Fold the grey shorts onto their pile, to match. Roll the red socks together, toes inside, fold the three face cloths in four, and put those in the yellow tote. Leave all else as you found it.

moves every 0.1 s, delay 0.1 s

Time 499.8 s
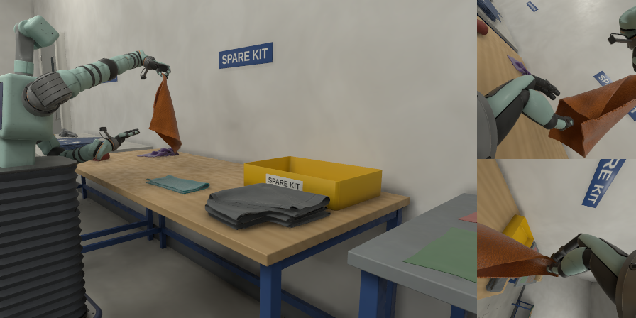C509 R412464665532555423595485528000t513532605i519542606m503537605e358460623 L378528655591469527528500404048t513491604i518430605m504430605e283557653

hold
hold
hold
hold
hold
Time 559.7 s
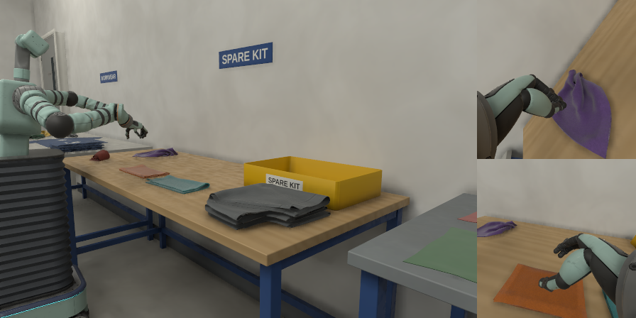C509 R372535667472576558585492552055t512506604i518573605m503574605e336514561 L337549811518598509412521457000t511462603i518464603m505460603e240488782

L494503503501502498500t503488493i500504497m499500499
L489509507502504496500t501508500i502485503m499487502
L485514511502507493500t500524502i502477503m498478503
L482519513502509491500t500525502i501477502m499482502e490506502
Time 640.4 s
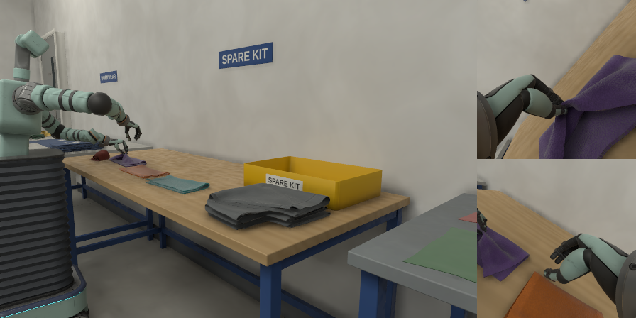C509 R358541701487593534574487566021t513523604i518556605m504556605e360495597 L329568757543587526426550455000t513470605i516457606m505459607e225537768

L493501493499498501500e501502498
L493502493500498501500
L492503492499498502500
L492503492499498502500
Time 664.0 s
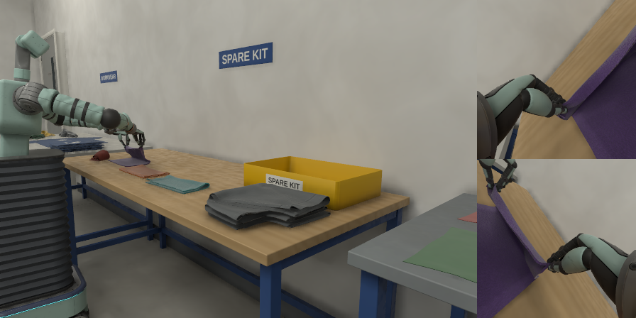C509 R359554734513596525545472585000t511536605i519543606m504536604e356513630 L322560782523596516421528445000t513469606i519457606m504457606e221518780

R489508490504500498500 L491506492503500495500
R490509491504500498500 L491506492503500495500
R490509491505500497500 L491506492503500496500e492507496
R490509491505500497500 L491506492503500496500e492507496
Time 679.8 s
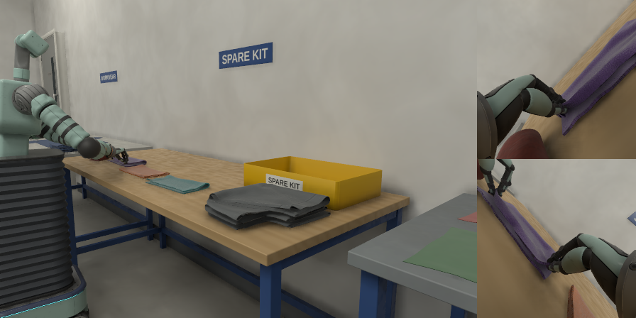C509 R341575719526583549539444573000t511536605i519544606m504536604e341541609 L306574768546583532432556452000t513469606i519457606m504457606e201535768

hold
hold
hold
hold
R499499499501500500500
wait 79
R500497500 L500496500
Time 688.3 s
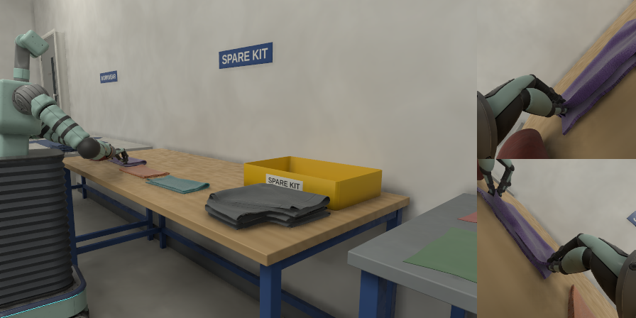C509 R340575719526583550539444573000t511536605i519544606m504536604e340541609 L306574768546583532432556452000t513469606i519457606m504457606e201535768

L501494500501500499500
R500496499 L501493500501500498500
R500496499 L501493500
L501493500501500499500e502497503
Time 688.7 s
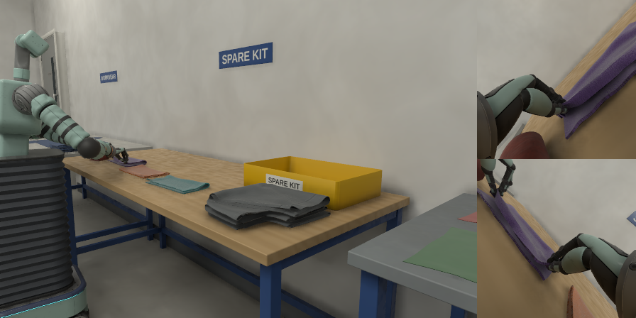C509 R341574719526583550539444573000t511536605i519544606m504536604e340541609 L307572769547582533433557453000t513469606i519457606m504457606e201535768

R500497499 L500494500501500499500e502497503
L500495500501500499500
hold
L500498499
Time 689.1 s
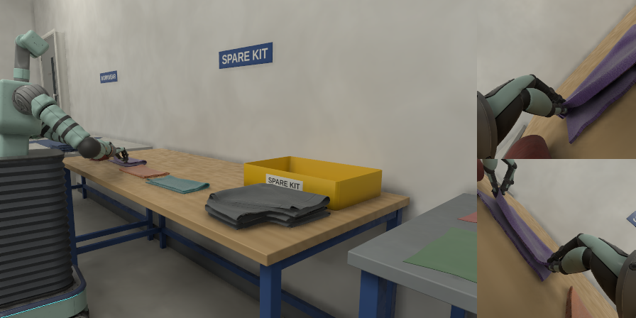C509 R341573719526583550539444573000t511536605i519544606m504536604e341541609 L307571769548581534434559454000t513469606i519457606m504457606e202534769

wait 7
R499498499 L499498499
R499497499t504520491i498486494m500498498 L499497499t501479492i497511495m499505497
R499497499t502503497i499500498m499511501 L499497499t500495497i499497499m499493499
R499497498t502486500i500515501m499519503 L499497499t500511499i500484500m499486500
R499497498t503481500i502516499m500521501 L498497498t500516499i500480500m500483500
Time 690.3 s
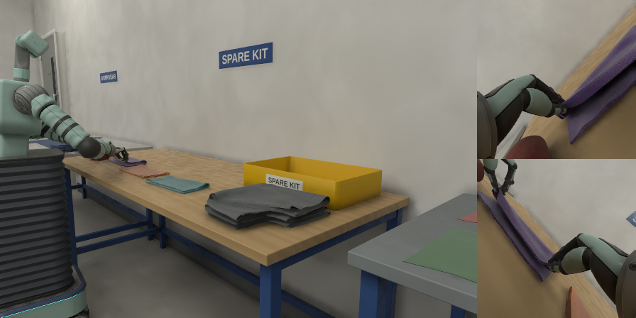C509 R341573719526583550539444573000t510536604i516545606m503538604e341541609 L307570769548581534434559454000t512468605i518455606m503455605e202534769

R499497499t503480500i501516499m501518500 L498497498t501519499i499482498m500485500
R498497499t501490500i501507499m501509499 L499497499t500510500i499492499m500492500
R498497499t500497500i500502500 L499497499t500503500i500499500m500497500
R499497498
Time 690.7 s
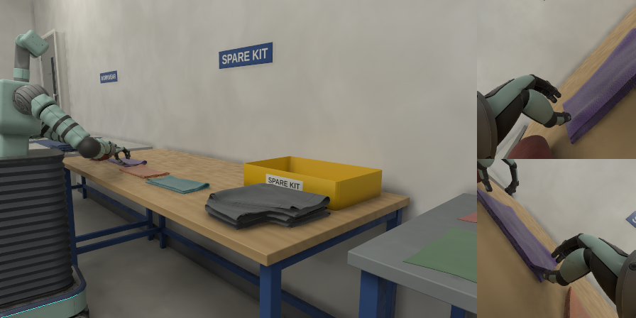C509 R340572719526583550539444573031t513517604i518562605m503560605e341541609 L306570769548581534434559454036t513485604i517436605m503437605e201534769

R499497498 L499497498
R499497499t500501500 L499497498i500501500
R499497499 L499497499
L499498499
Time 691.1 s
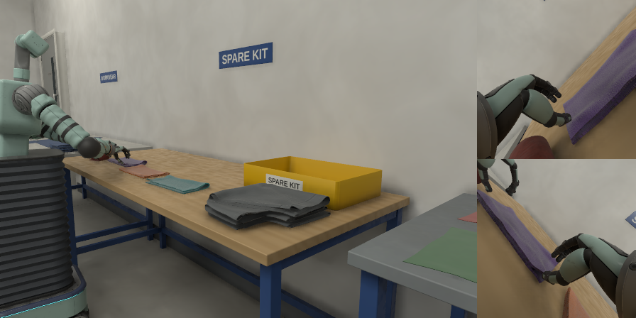C509 R340572719526583550539444573031t513518604i518561605m503561605e341541608 L306569768548581534434559454035t513484604i518437606m503437605e201534769

R499498499
hold
hold
R499494497499500500500 L499494498499502502500
R499489495497501501500e507491501 L498489497498504504500
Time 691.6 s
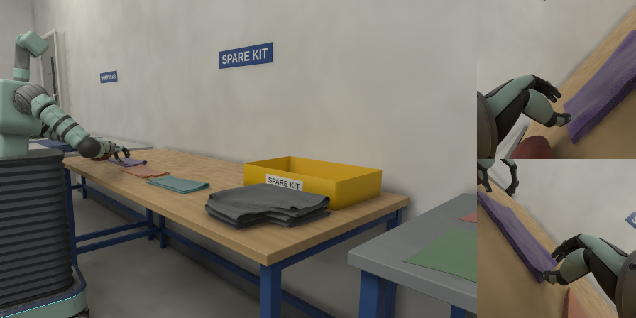C509 R340571718526583550539444573030t513518604i518561605m503561605e341541608 L306569768548581534433558454035t513484604i518437606m503437605e201534769

R500483494495502503500 L497485497496506506500
R501480492494502503500 L498482497495508507500
R503480491494502504500 L499483497496509507500
R505481492495502505500 L501485498497511508500
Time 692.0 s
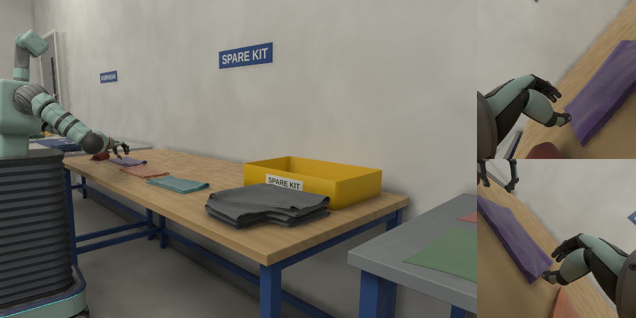C509 R340564715524587543543451576030t513518604i518561605m503561605e344536608 L305563767543587524424549458035t513484604i518437606m503437605e200525774

R507482492496501505500 L502486498498512508500
R508482491497501505500 L503486498498512507500
R509483490497501506500e513480495 L504486498498512506500
R510483489496501506500 L505487497499513506500
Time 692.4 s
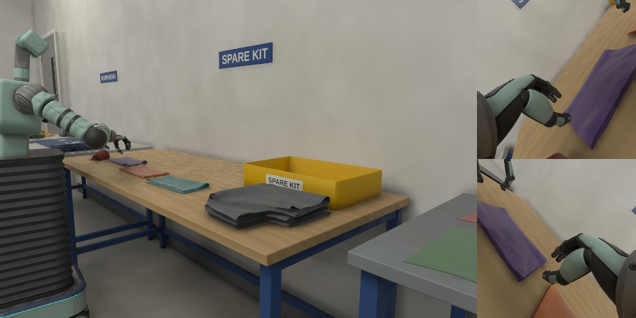C509 R343557712517591537548459578030t513518604i518561605m503561605e349531607 L306558766536592514413539471035t513484604i518437606m503437605e202512780

R511484489496501506500 L506488497499513507500
R512485488496501506500 L507489497498513507500
R513485487497501505500 L508490497498513507500
R514486486497501505500 L509490498498512507500
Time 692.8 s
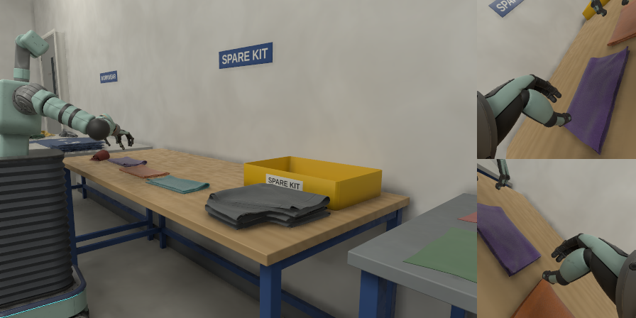C509 R348551707509595531552469579030t513518604i518561605m503561605e354521604 L309554765529596506405529488035t513484604i518437606m503437605e206501784

R515487486497501506500 L510491498499512507500
R515489485496501506500 L511493498499512506500e521477503
R512491488497501504500 L510495498499510505500
R509493491498501503500 L507496499499507504500
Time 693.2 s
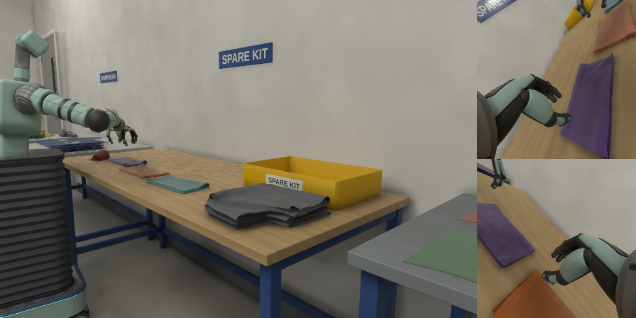C509 R354547702503596527555476580030t513518604i518561605m503561605e356512598 L313551764521598501402521504035t513484604i518437606m503437605e214491785

R504496495 L503497499
hold
hold
hold
L499498499500501500500
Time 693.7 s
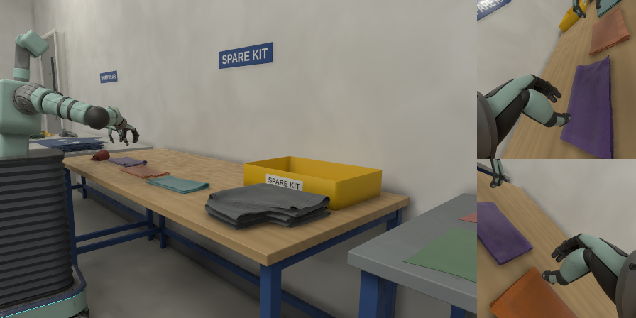C509 R356545699500597525557479580030t513518604i518561605m503561605e357509596 L315551764517598498402517510035t513484604i518437606m503437605e217488786

R500499499 L501500498500502500500t500505500i500495500m500495500
L504502497500504501500t500511500i500489500m500489500
L507504495501508502500t500516500i500484500m500484500
L511506493501512502500t500518500i500482500m500482500
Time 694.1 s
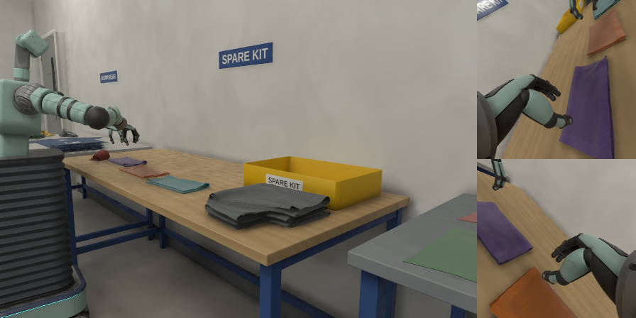C509 R356546699501597525557479580030t513518604i518561605m503561605e357509596 L316552763516599498402516515048t513491605i518430606m503430605e219488786

L512507492501514502500t500517499i500485499m500483500
L512507491501515502500i500490498
R499498499 L511508492501515502500
L510508492501514502500
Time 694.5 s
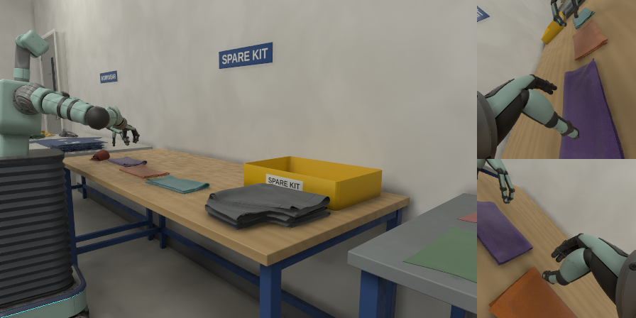C509 R356546699500597525557479580030t513518604i518561605m503561605e357509596 L322556760512599496407513535081t513509604i518412605m503411606e227488785

L509509492502514502500
L509509493502515502500
L508510493501514502500
L507510493501512502500
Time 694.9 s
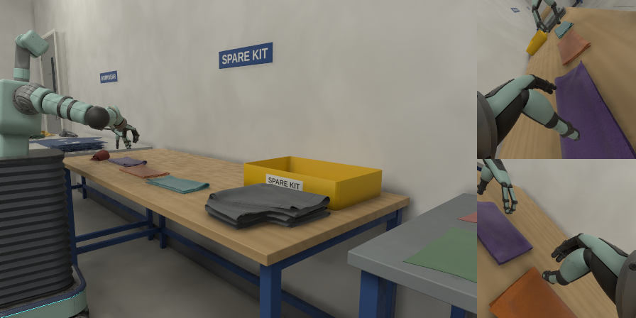C509 R356545699501597525557479580030t513518604i518561605m503561605e357509596 L326560757508600496417509555081t512510603i518411604m503410606e235495783

L506510494501510502500
L506511494501508501500
L506512494502506501500
L506512494502506501500
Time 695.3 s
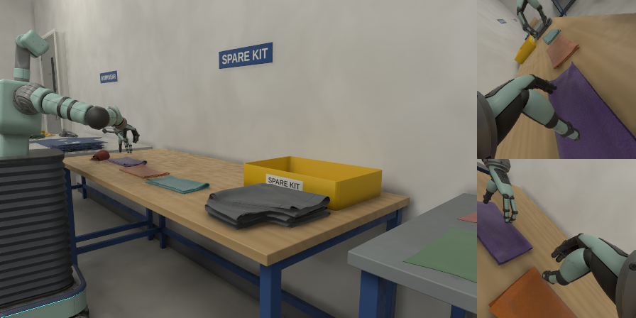C509 R356545699501597525557479580030t513518604i518561605m503561605e357509596 L329566755504600496426506567081t512510603i518411604m503410606e241501781

L505512495502507501500
L504512496501507501500
L502511497501505501500
L500509498501504501500e508504495
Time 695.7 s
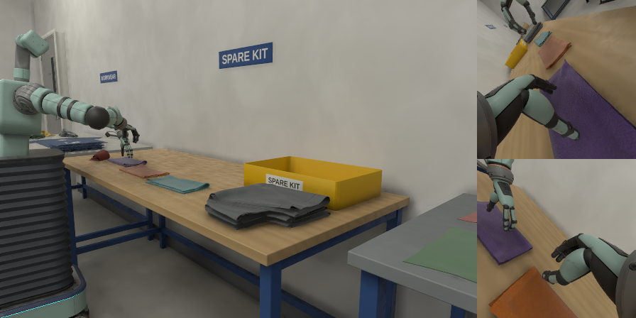C509 R356545699501597525557479580030t513518604i518561605m503561605e357509596 L331571753502600497432503573081t512510603i518411604m503410606e247506777

L499508499501502500500
L499507499
L499506499
L499505500
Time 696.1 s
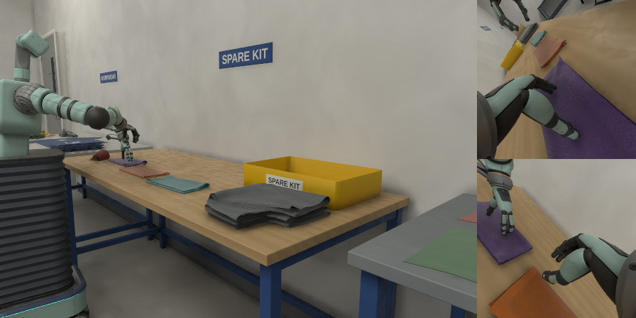C509 R356545699500597525557479580030t513518604i518561605m503561605e357509596 L331576753502600498435502576081t512510603i518411604m503410606e249508776

L499504500
L499503499
L499502499
L499501500
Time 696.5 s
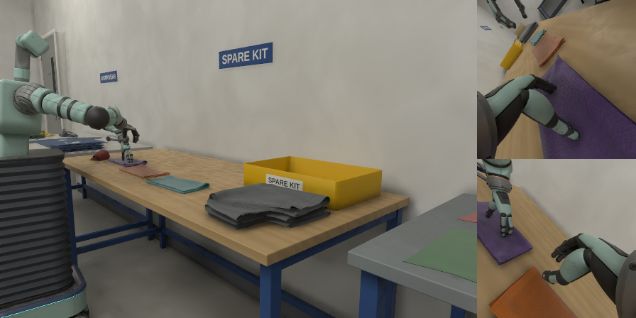C509 R356545699501597525557479580030t513518604i518561605m503561605e357509596 L332578753502600498435502576081t512510603i518411604m503410605e249510775

L499501500
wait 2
Lt500491502i500505501m500505500
Li500505501
Lt500491501i500505501
Lm500505500
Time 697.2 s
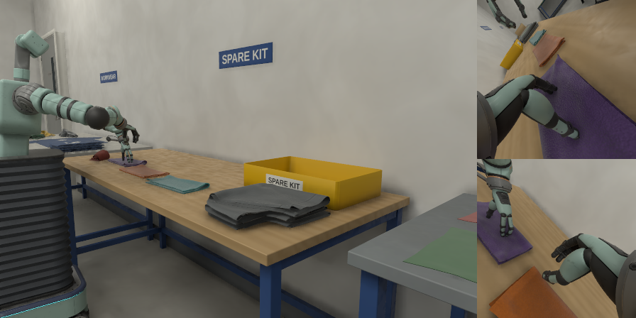C509 R356545699500597525557479580030t513518604i518561605m503561605e357509596 L332578753502600498435502576081t513509604i518414605m503412605e249510775

Lt500494500i500500499m500505500
Lt500493501i500499499m500505500
Lt500493501i500499499m500506501
Lt500493500m500506500
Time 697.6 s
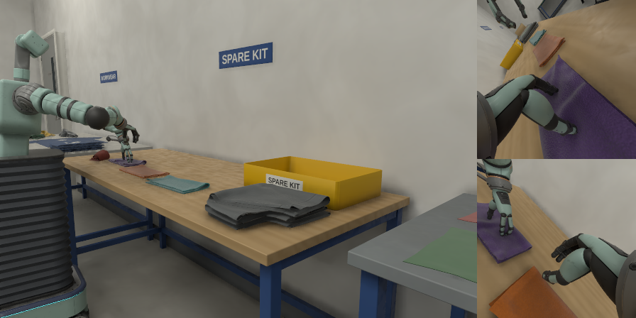C509 R356545699500597525557479580030t513518604i518561605m503561605e357509596 L332578753502600498435502576072t512503604i518419607m503417605e249510775

Li500494498
Lt501494500i500493498m500505500
Lt501493500m500505500
Lt500493500m500505500
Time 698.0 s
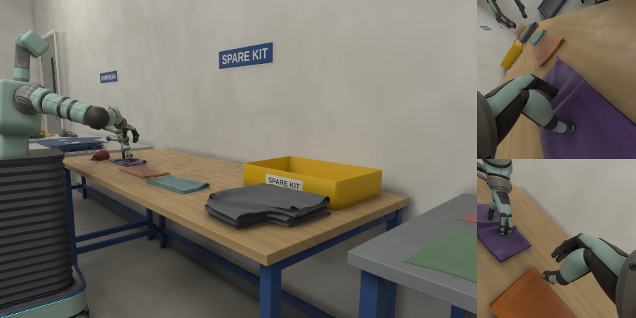C509 R356545699500597525557479580030t513518604i518561605m503561605e357509596 L332578753502600498435502576067t512499604i517418606m503420605e249510775

Lt500493501m500505500
Lt500493500m500505500
Lm500505500
Lm500505500
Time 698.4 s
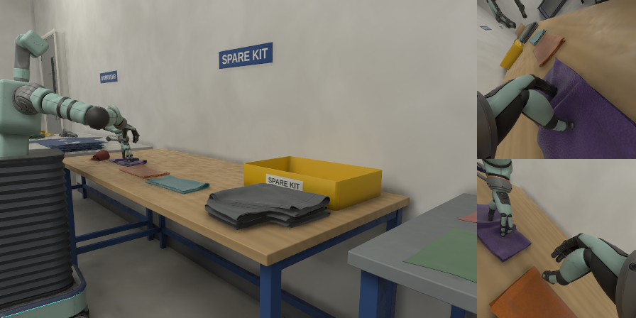C509 R356545699501597525557479580030t513518604i518561605m503561605e357509596 L332578753502600499435502576063t512495604i517415606m503423605e249510775

Lt501494500m500505500
Lm500505500
Lt500494500m500505500
Lm500505500
Lm500505500
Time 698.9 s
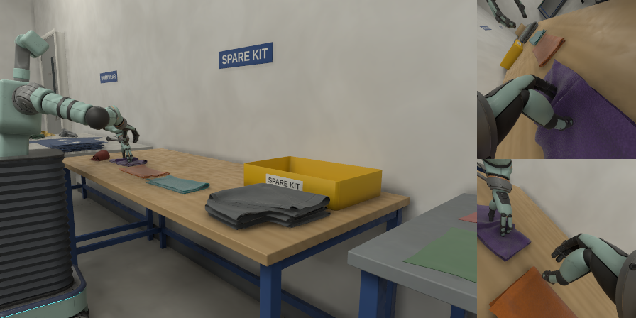C509 R356545699501597525557479580030t513518604i518561605m503561605e357509596 L332578753502600499435502576057t512490604i517415606m503426605e249510775

Lm500505500
Lm500505500
Lt500501500m500505500
Lm500505500
Lm500505500
Lm500505500
Lm500505500
Lm500505500
Lm500505500
Lm500505500
Lm500505500
Lm500506500
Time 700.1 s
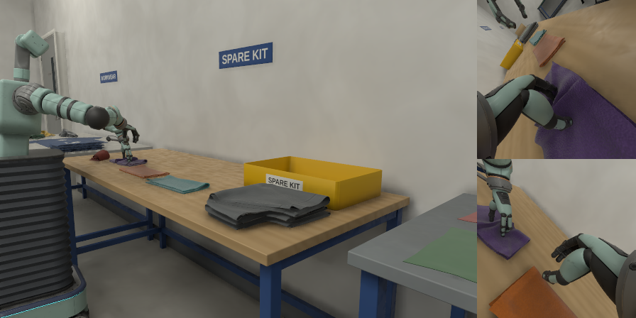C509 R356545699500597525557479580030t513518604i518561605m503561605e357509596 L332578752502600498435502576054t512491604i517415606m504433606e249510775

hold
Lm500506500
Lm500506499
Lt501494500i500502500m500503499
Lt502481498i500511502m500507498
Lt503469493i500519503m500510497
Lt503468490i500520501m500512496
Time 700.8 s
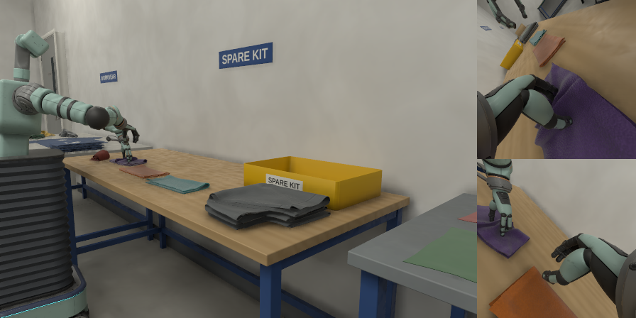C509 R356545699500597525557479580030t513518604i518561605m503561605e357509596 L332578752502600498435502576050t512490604i517417606m504436605e249510775

Lt502476491i500518498m500511497
Lt501485494i500514497m500510498
Li500512496m500511498
Lt502479491i500518493m501520496
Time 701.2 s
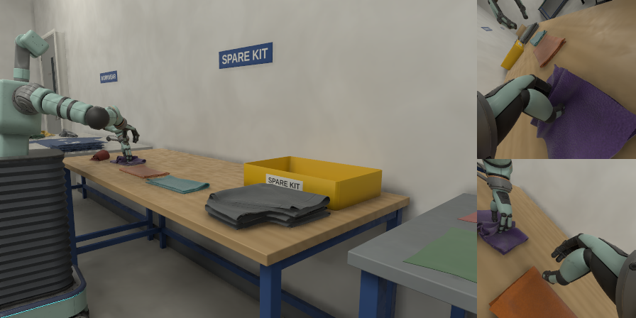C509 R356545699500597525557479580030t513518604i518561605m503561605e357509596 L332578752502600498435503576013t514465600i517436608m503443603e249510775

hold
Li500514496m501519495
Lt502477489m500519494
Lt502476488i500511497m500519493
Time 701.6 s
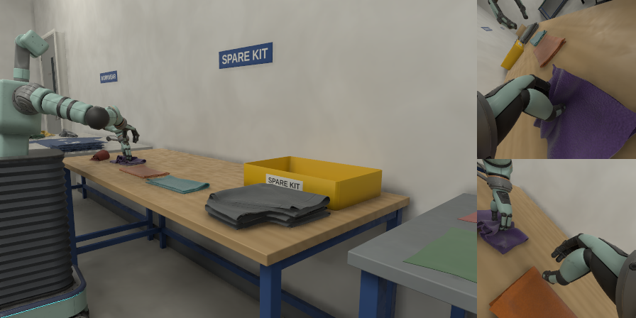C509 R356545699501597525557479580030t513518604i518561605m503561605e357509596 L332577752502600498435503576009t515465601i517442604m504446606e249510775

Lt502475487i500512496m501520492
hold
Lm500520492
hold
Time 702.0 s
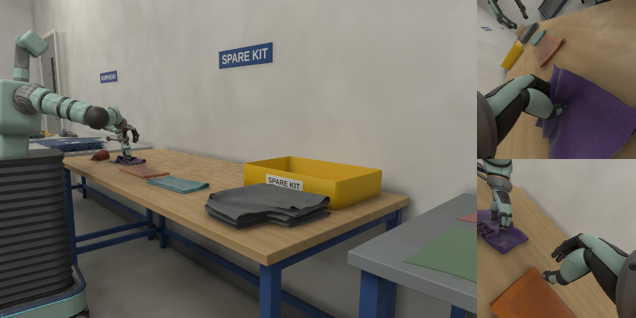C509 R356545699500597525557479580030t513518604i518561605m503561605e357509596 L332577753502600498435503576008t518465602i518443604m508447607e249510775

hold
Lt499474486
Li499511496m496520492
hold
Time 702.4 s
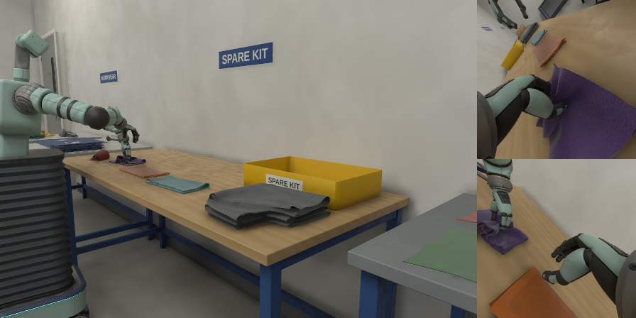C509 R356545699501597525557479580030t513518604i518561605m503561605e357509596 L332577753502600498435503576008t518466602i518444604m508447607e249510775

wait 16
L498502500
L498501500
L498498500m497521491
L498495500i500512496
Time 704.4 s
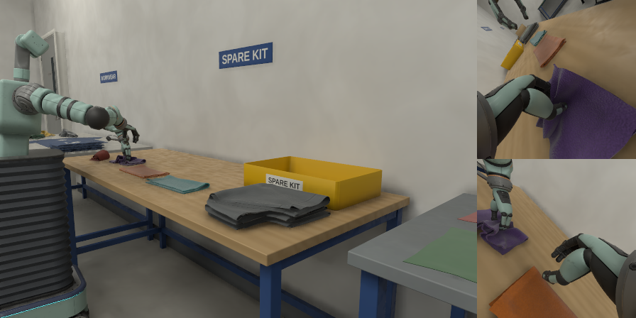C509 R356545699500597525557479580030t513518604i518561605m503561605e357509596 L332577752502600498435503576008t518466603i517444604m507447607e249509775

L498492500t500473486i500512496
L498490500
L499489500i500513496m502520491
L499488499t500473485
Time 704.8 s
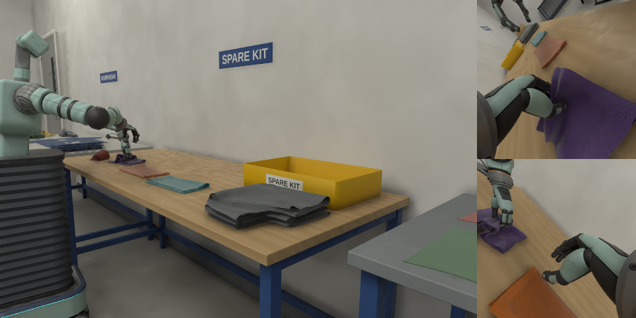C509 R357545699500597525557479580030t513518604i518561605m503561605e357509596 L331574753502600499435502576006t517464603i517443604m502449608e249508776

L499487499i500514495m503520490
L499487499t500472485i501515495m505520491
L499486499
L499486500t500472484m504520490
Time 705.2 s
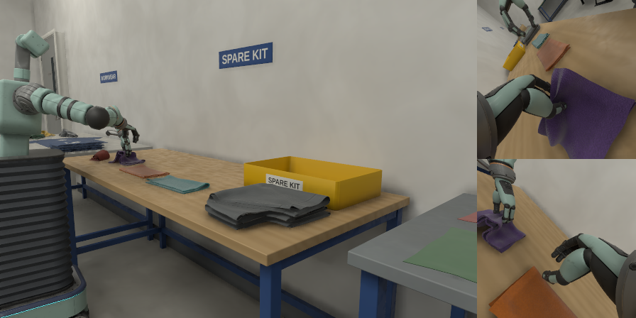C509 R356545699500597525557479580030t513518604i518561605m503561605e357509596 L332569753502600499435502576005t517464603i517442604m500451608e248505777

L499485500t500471484i500516495
L499484499m504521489
L499484499
L499483500i500517494e502489501
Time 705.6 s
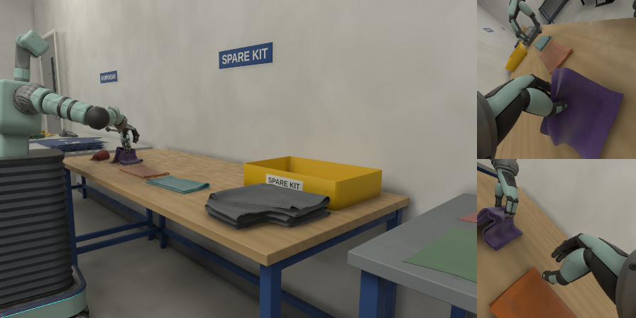C509 R356545699500597525557479580030t513518604i518561605m503561605e357509596 L331563753502600499435502576005t518464603i517442605m502450609e247501778

L499481500
L499481499t500471483
L499480499
L499479500
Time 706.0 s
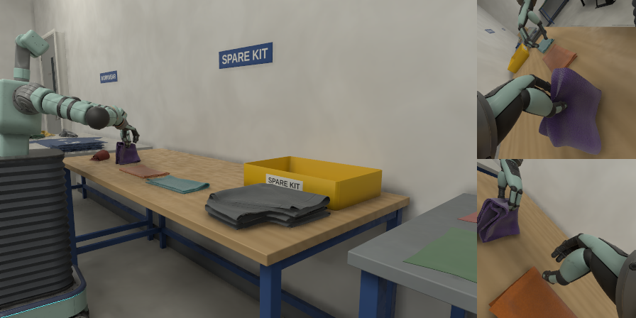C509 R356545699500597525557479580030t513518604i518561605m503561605e357509596 L331555753502600499435502576005t518464604i517442605m501450609e247496779

L499479500
L499479499
L499482499
L499487499
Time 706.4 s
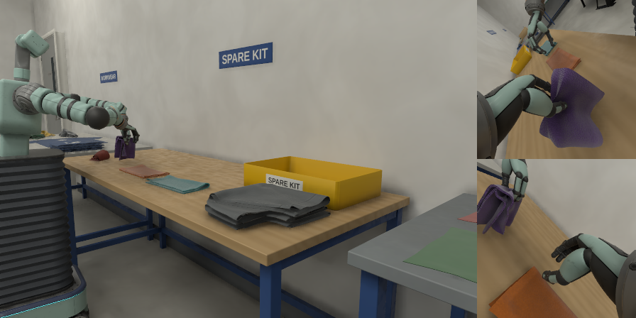C509 R356545699500597525557479580030t513518604i518561605m503561605e357509596 L331547753502600499435502576005t518464604i517442605m501450609e246492780

L500492499
hold
L499498500
hold
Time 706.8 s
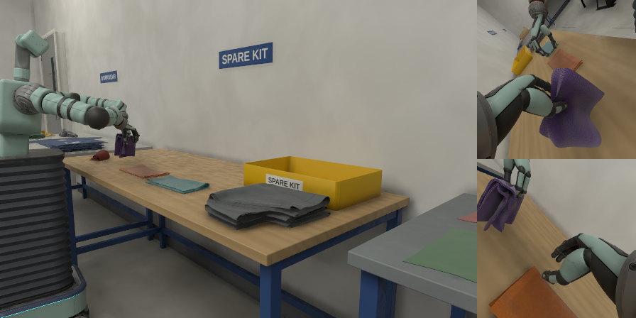C509 R356545699500597525557479580030t513518604i518561605m503561605e357509596 L332544753501600499435502576005t518464604i517442605m501450609e246490780

hold
hold
hold
hold
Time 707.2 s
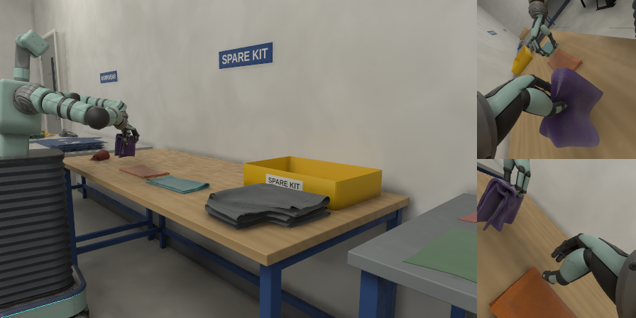C509 R356545699500597525557479580030t513518604i518561605m503561605e357509596 L332544753501600499435502576005t518464604i517442605m501450609e246490780

hold
hold
hold
hold
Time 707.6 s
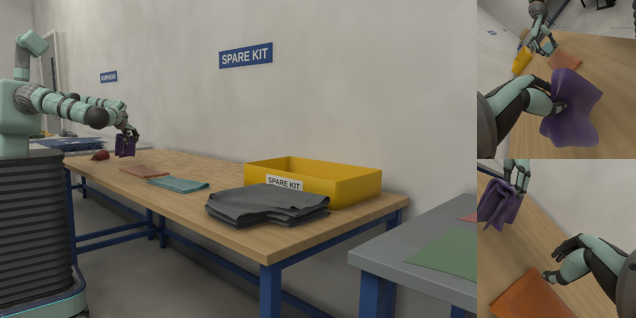C509 R356545699500597525557479580030t513518604i518561605m503561605e357509596 L332544753501600499435502576005t518464604i517442605m501450609e246490780

hold
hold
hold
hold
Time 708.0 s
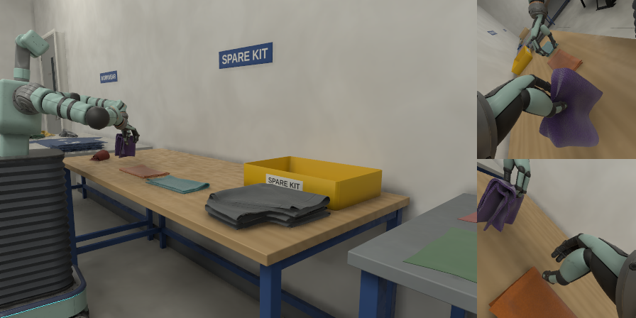C509 R356545699500597525557479580030t513518604i518561605m503561605e357509596 L332544753501600499435502576005t518464604i517442605m501450609e246490780

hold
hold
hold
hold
